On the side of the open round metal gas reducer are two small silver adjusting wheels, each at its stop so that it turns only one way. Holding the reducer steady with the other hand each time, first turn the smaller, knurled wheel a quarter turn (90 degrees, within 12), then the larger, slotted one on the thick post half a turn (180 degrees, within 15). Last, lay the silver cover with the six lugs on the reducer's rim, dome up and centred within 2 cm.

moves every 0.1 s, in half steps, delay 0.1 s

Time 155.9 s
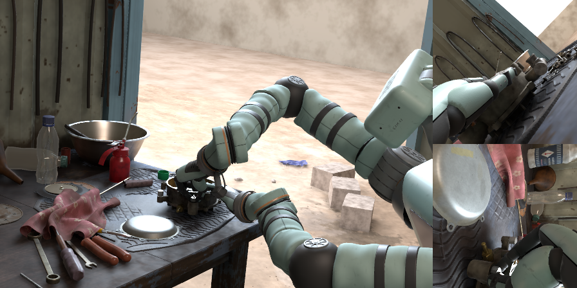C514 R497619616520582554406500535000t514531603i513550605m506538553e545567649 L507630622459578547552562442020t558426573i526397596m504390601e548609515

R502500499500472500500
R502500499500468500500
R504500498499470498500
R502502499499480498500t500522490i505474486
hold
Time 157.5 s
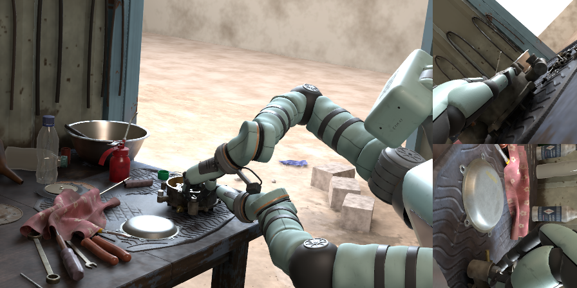C514 R497619616492582557401499486000t515532603i513551605m506538553e556573661 L507630622459578547552562442020t558426573i526397596m504390601e548609515

Rt500499500i500501500
Rt500498500i500501500
Rt500498500i500501500
hold
Ri500501499
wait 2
Rt500499500m500500501
R500500500499500498500t499498501i500499501m500499505
R500498500499502498500t499497501m500500505 Li498533509
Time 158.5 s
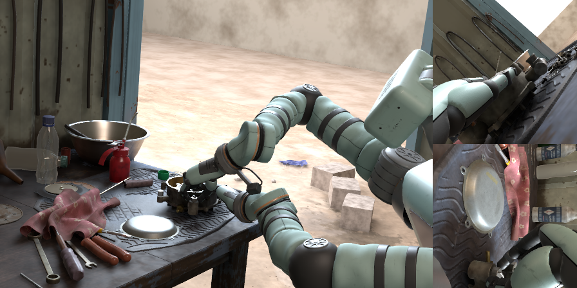C514 R497619616491582557401499486005t514528603i513555605m506538553e556573661 L507630622459578547552562442020t558426573i526397596m504390601e548609515

R498496501500514500500i500499500m500498505
R496498500500526500500
R495498498500532500500m499499503
R497496497500532500500
R496496500500532500500t499499500
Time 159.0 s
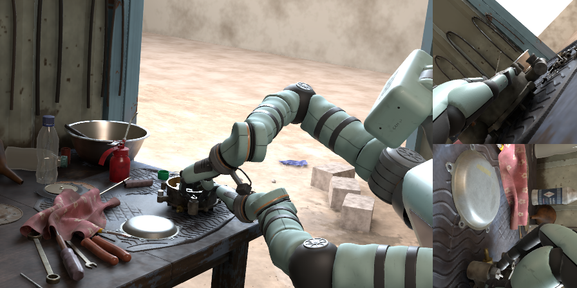C514 R497618615503582557400500505006t514525604i513554605m505535560e551571657 L507630622459578547552562442020t558426573i526397596m504390601e548609515

R496500502500532500500m500501501
R496500502500532500500m500501501
R496500502500532500500m500501501
R496500502500532500500m500501501
R496498502500532500500m500500501
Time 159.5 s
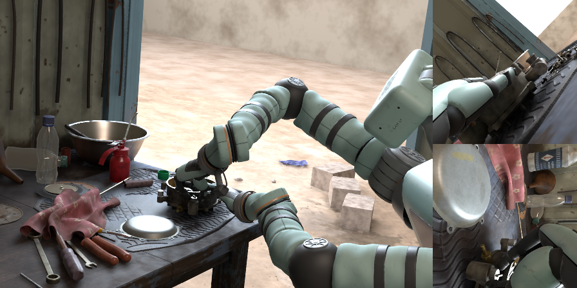C514 R497618615520582553407500536008t513525604i513554605m505536561e545568649 L507630622459578547552562442020t558426573i526397596m504390601e548609515

R497498503500532500500
R497500503500532500500
R497500503500532500500
R497500503500532500500
R497500503500532500500e489476459
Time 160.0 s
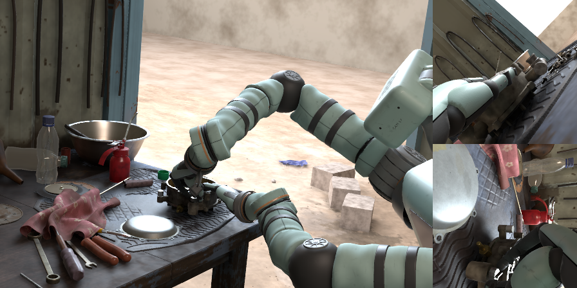C514 R496618615536582545422500562008t513525604i513554605m505536562e542562641 L507630622459578547552562442020t558426573i526397596m504390601e548609515

R498502505500530500500
R500502504500520500500
R502504504
R502502504
Li497533509
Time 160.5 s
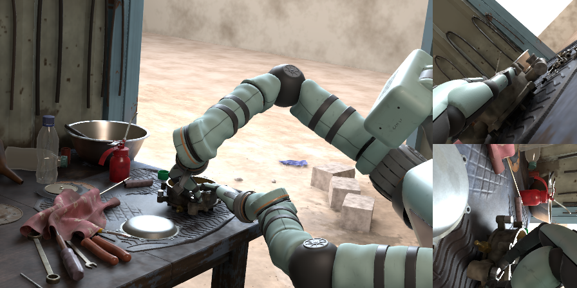C514 R496619616543582538435500576008t513525604i513553605m505536562e540558635 L507630622459578547552562442020t558426573i526397596m504390601e548609515

hold
Ri500501501
Rt500502500i500499500
Rt500505500i500496500
Ri500495500
Rt500504500
Rt500501500i500499500 Li499533509
Rt501511496i502489496m500500499
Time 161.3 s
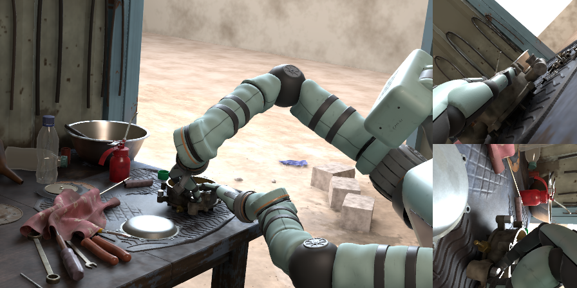C514 R496619616543582538434500575003t513528605i513551606m505536562e541558635 L507630622459578547552562442020t558426573i525397596m504390601e548609515

Rt502521491i504480490m500500497
Rt503527487i505474486
Rt503523490i505478489m500500497
R500500500500498500500t502515494i503485494m500500497
R500500500500490500500t501511496i502489496
R502500499500482500500m500500497
R502500499500478500500t502514495i502486495
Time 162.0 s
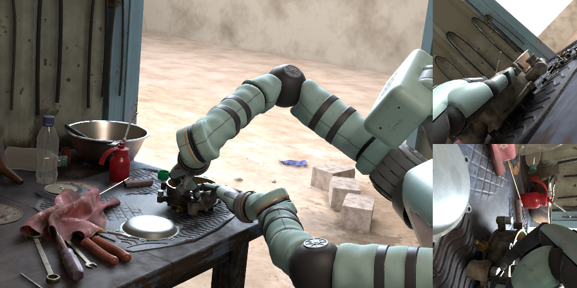C514 R497619616541582540431500572001t513529604i514550605m505537557e541559636 L507630622459578547552562442020t558426573i526397596m504390601e548609515

R500500500499478498500t501511497i502488496m500500497
R500500500499486498500t501513495i502485494
Rt501516494i503483493m500500498
Rt500514495i503484494m500501498
Rt500511496i502486495
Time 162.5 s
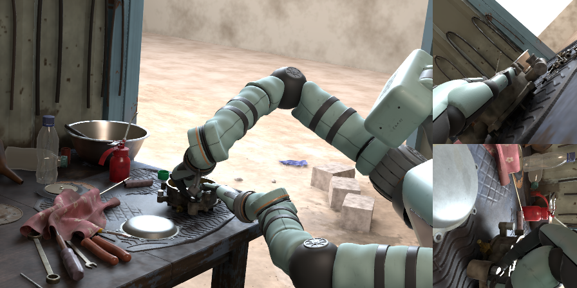C514 R497619616536582545422500563001t514530604i513550605m505537554e542560640 L507630622459578547552562442020t558426573i526397596m504390601e548609515

Rt500514495i502484493
Rt501517493i504481491
Rt500514495i503484493
Rt501517493i504482492
R500500500500498500500t501521491i504478490
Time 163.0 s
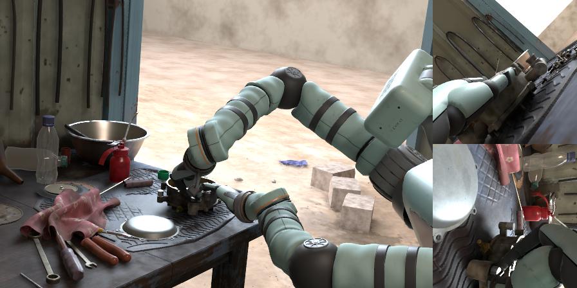C514 R497619616536582545422500563001t514530604i513550605m505538553e542560640 L507630622459578547552562442020t558426573i526397596m504390601e548609515

R500500500500490500500t502523489i504475487
R498506496499482498500t500525488
R501502497499478498500i503475487 Li499534509
R502500499498478501500
R502500499498486501500
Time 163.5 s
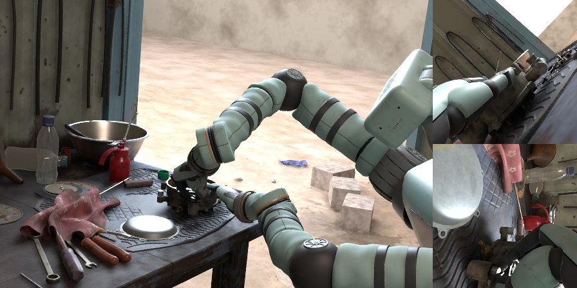C514 R497619616530582549415500552000t514531604i513550605m505538553e543562642 L507630622459578547552562442020t558426573i526397596m504390601e548609515

R500500500500494500500
hold
hold
R500500500499488498500
R502500499499476498500t500523489
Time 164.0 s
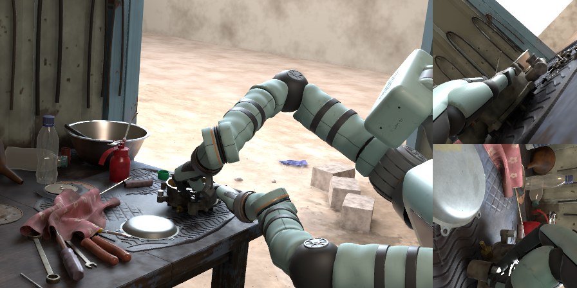C514 R497619616527582550412500548000t515531603i513550605m505538553e544563644 L507630622459578547552562442020t558426573i526397596m504390601e548609515

R502500499500472500500
R502500499500474500500
R500500500500484500500
hold
R500500500500498500500
